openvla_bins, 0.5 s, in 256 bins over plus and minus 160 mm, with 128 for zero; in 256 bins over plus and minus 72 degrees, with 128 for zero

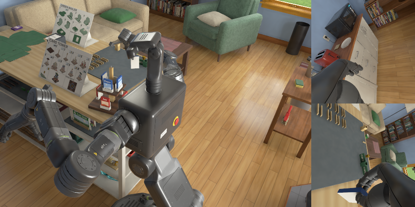R -159 -316 1936, 30 76 58, -18 -55 82, 7, tips 15 33 124, 24 55 126, 6 56 125, -10 43 55, -22 42 51. L -486 124 1053, -7 79 60, 100 8 1, 96, tips 15 12 123, 21 -106 124, 4 -106 125, -13 -107 122, -28 -104 102. Base. Camera 1183, 7 -79 -60

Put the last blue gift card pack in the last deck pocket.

75 159 78 122 155 144 0 128 128 128 128 128 128 128 128 128 128 128 128 128 128 128 128 128 128 128 128 128 255 128 128 128 128 128 128 128 128 128 128 128 128 128 128 128 128 128 128
